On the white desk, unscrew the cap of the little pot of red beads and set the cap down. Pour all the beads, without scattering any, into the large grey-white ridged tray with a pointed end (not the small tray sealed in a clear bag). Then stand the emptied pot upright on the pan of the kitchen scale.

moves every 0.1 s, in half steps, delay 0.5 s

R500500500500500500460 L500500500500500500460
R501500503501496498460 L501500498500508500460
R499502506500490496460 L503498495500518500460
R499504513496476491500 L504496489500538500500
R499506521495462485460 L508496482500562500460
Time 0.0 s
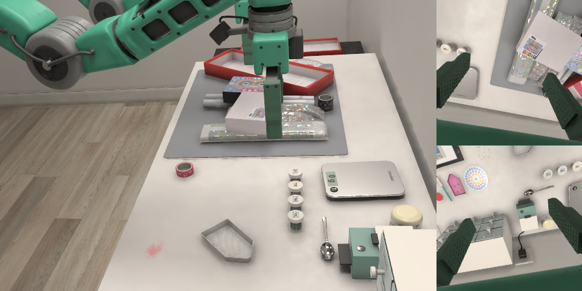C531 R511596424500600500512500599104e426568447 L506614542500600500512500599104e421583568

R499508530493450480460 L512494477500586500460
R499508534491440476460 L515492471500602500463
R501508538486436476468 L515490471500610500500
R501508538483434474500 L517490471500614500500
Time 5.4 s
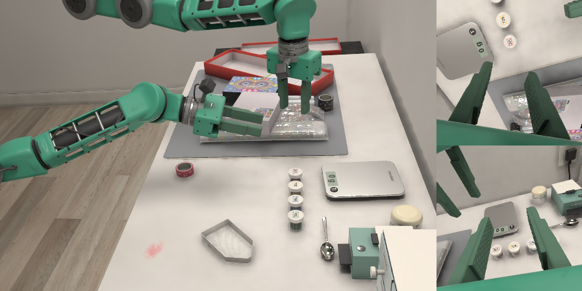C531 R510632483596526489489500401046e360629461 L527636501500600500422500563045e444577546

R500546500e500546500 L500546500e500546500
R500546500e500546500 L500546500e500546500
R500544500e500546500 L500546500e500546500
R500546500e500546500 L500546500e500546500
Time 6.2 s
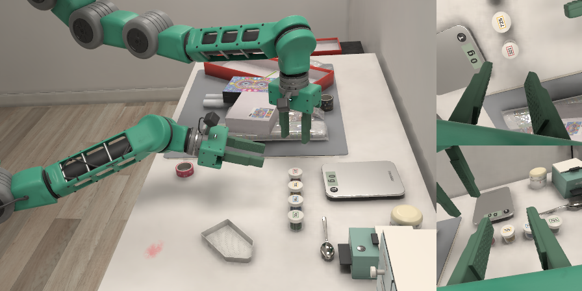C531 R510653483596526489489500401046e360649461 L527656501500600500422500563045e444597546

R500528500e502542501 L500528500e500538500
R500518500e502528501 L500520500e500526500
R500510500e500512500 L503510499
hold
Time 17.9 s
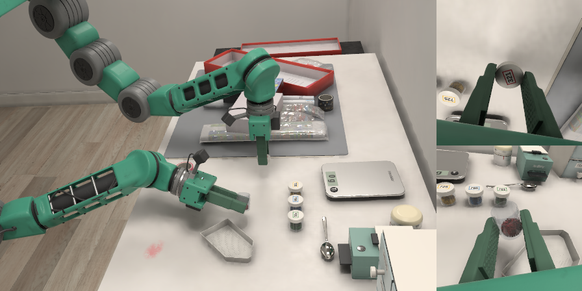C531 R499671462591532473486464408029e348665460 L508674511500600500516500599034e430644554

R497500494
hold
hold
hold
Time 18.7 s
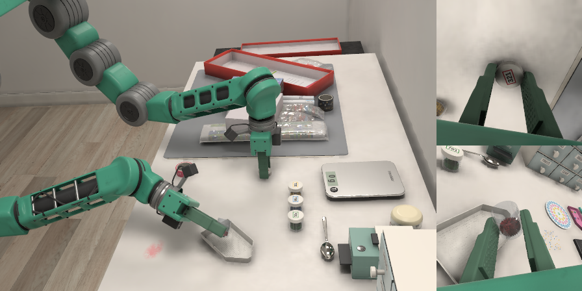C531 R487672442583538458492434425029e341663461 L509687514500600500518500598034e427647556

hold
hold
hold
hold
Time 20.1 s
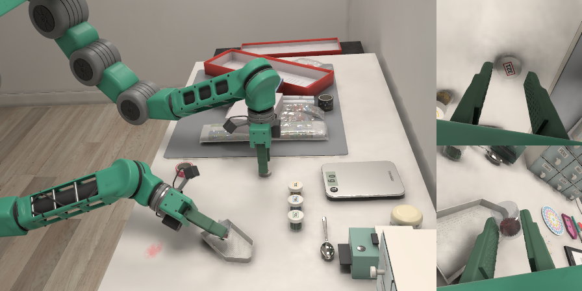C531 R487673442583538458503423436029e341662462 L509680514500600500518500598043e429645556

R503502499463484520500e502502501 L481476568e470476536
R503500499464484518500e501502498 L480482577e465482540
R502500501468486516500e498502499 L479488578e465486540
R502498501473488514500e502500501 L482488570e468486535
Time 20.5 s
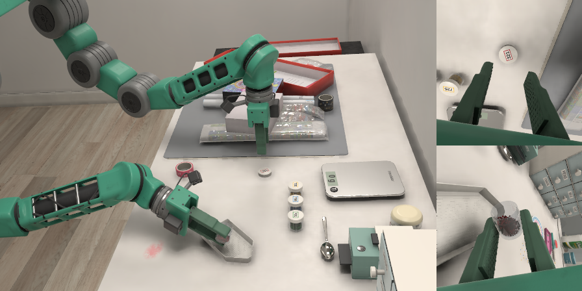C531 R487674441583537458523409465029e341663462 L509666515500600500518500598043e430639555

R503498499476490514500 L487492553
R503498499476490514500 L491494534
R503500499477490512500 L495498516
R502498501477490512500
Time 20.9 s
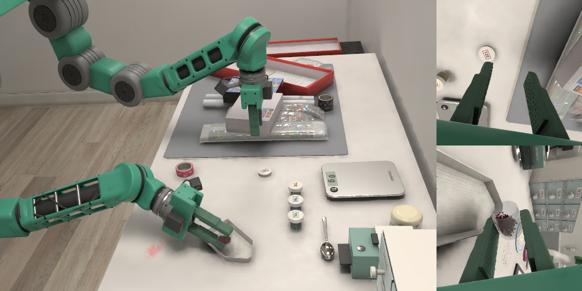C531 R488674440583537458539408495029e342663462 L505661528500600500518500598043e424634562

R503498502477490512500
R503498502477488512500
R503498502477488512500
R502498501477490512500
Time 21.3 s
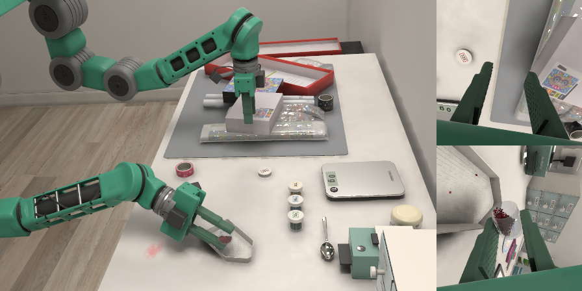C531 R488674440583537458547413516029e342663462 L502659539500600500518500598043e419632567

R503498502477490512500
R505498503477490512500 L502500501
R502498504478490510500
R502498504481490509500
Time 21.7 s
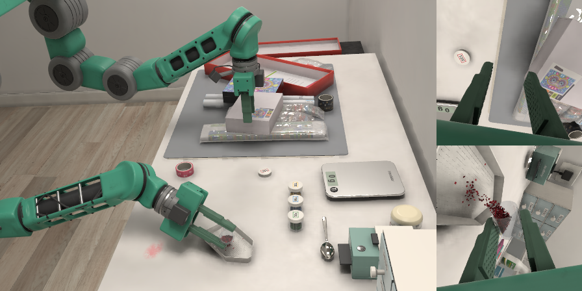C531 R489674440583537458552422534029e343663462 L502659540500600500518500598043e419632568

R501498503483492509500
R502498501490496506500
hold
hold
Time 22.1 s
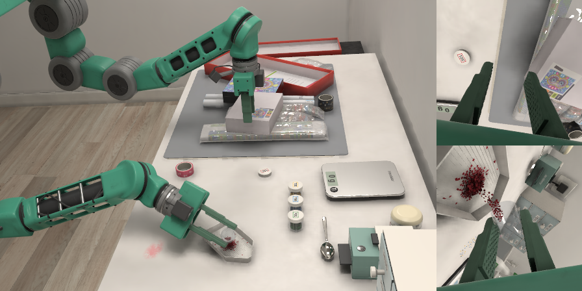C531 R490673441583537458556434551029e344664462 L502659540500600500518500598043e419632568

hold
R507496504510504494500
R514490511523508488500
R527480521543516479500
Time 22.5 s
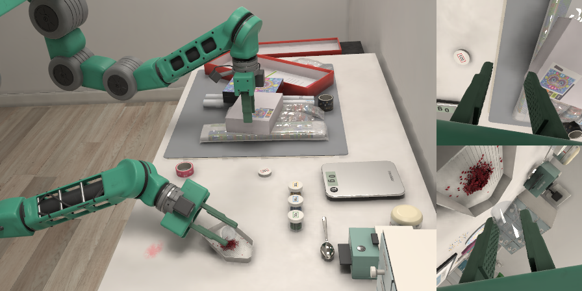C531 R490673441583537458556443561029e344664462 L502659540500600500518500598043e419632568

R539472528561522471500
R553468536572526468500
R565474543575526468500
R578484553573522471500
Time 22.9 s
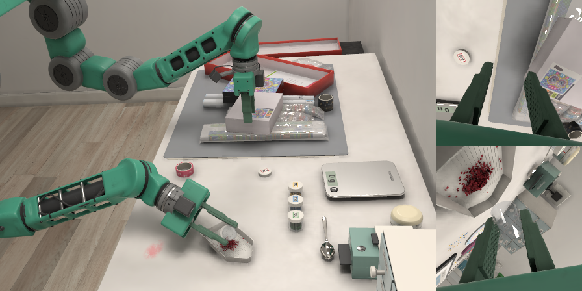C531 R490673442583537458556442559029e345664462 L502659540500600500518500598043e419632568

R589492562569518473500
R598498567567516477500
R600502566563516479500
R602502567565516480500
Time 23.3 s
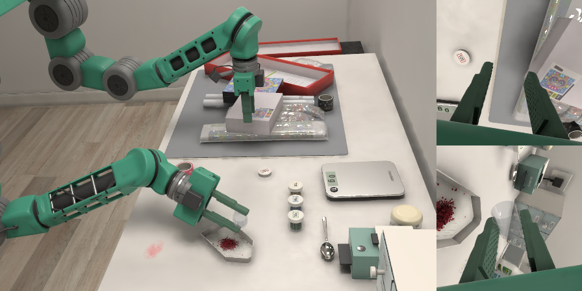C531 R498668447584538461549416523029e353666462 L502659540500600500518500598043e419632568

R599504568565516480500
R598504567566516483500
R597506564565516485500
R600504563566518486500
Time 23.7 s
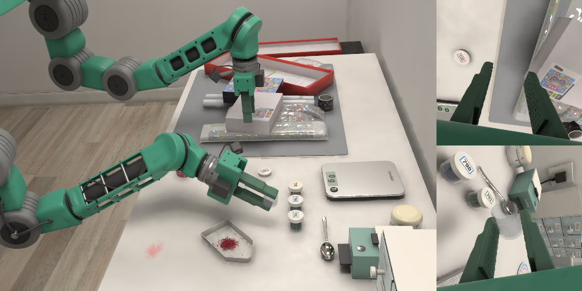C531 R513665457586539467533408477029e372667464 L502659540500600500518500598043e419632568

R601506564567518489500
R600506563566518490500
R593510559563516491500
R577520550553514492500
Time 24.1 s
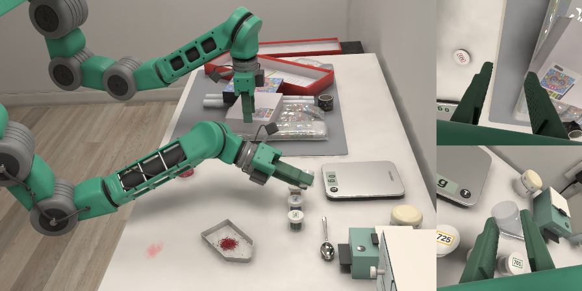C531 R537666473588541476513430430029e391663469 L502659540500600500518500598043e419632568

R557532538540510496500
R532542521523506497500
R511548509510502499500
R502542501
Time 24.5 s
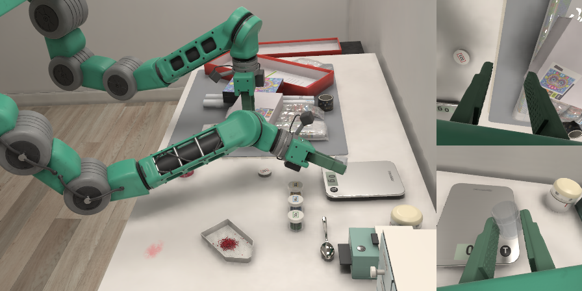C531 R558667486589543483497469405029e411653474 L502659540500600500518500598043e419632568

R498530499
R501516498
R500508500
hold
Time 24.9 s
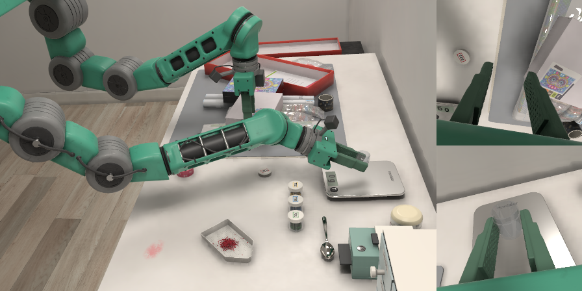C531 R570671494589544489489498401029e422644478 L502659540500600500518500598043e419632568

hold
R500500500
hold
hold
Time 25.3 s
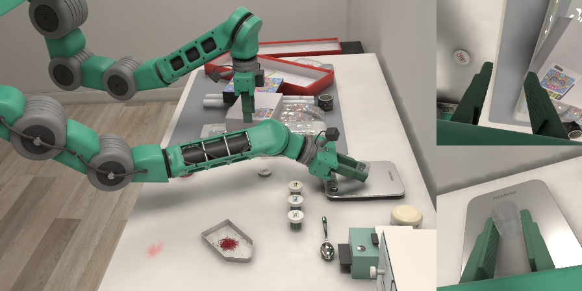C531 R571679495589544490488500401029e423643478 L502659540500600500518500598043e419632568

R500500500500500500515
R500500500500500500511
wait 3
R500502500
hold
hold
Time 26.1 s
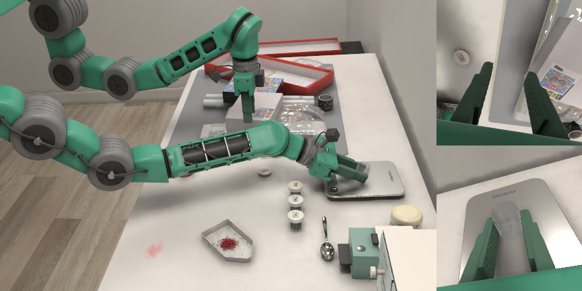C531 R571679495589544489488500401030e423643478 L502659540500600500518500598043e419632568

R497498501
R493494500
R485486503
R475476504
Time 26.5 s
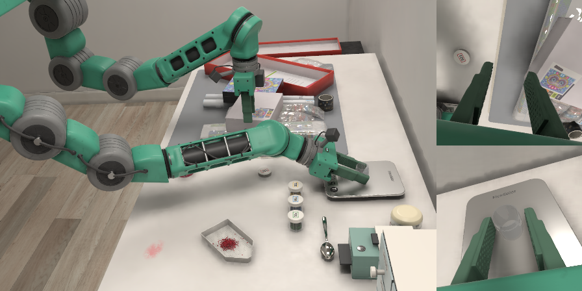C531 R571679495589543489488500401040e423643478 L502659540500600500518500598043e419632568

R465466505
R455458506
R450454505
R450456505
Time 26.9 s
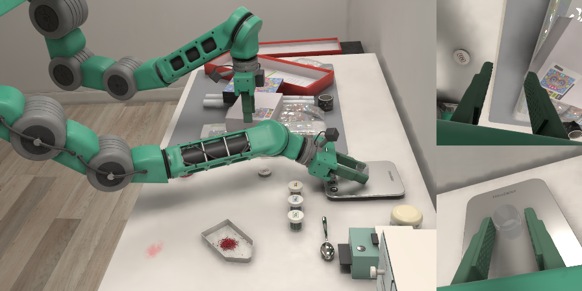C531 R570679495589544490488500401041e422644478 L502659540500600500518500598043e419632568

R463464504
R477478503
R490490501
hold
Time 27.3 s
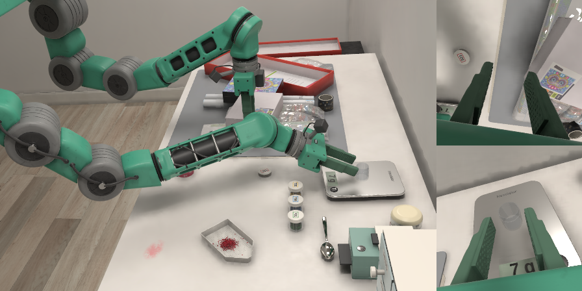C531 R563672496589544490489500401041e415650477 L502659540500600500518500598043e419632568

hold
hold
hold
hold
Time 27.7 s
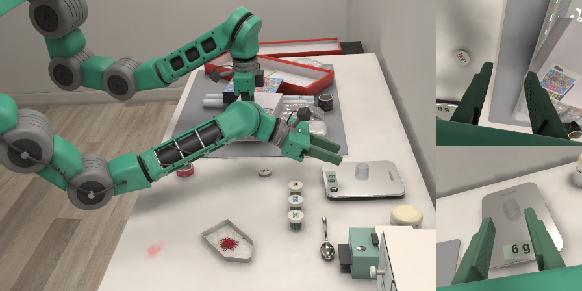C531 R555665497589544490489500401041e409654476 L502659540500600500518500598043e419632568

hold
hold
hold
hold
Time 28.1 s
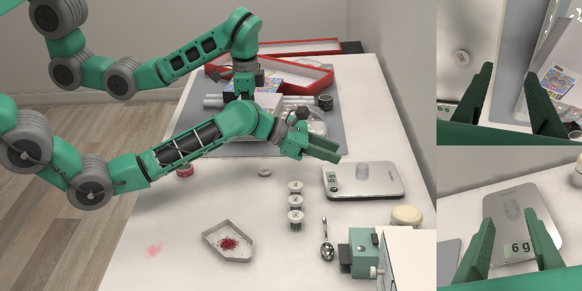C531 R554664497589544490488500401041e409654476 L502659540500600500518500598043e419632568

hold
hold
hold
hold
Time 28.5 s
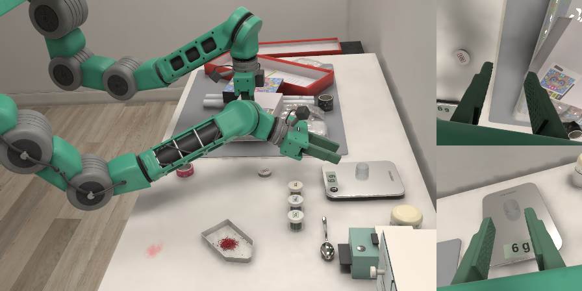C531 R554664497589544489488500401041e409654476 L502659540500600500518500598043e419632568

done
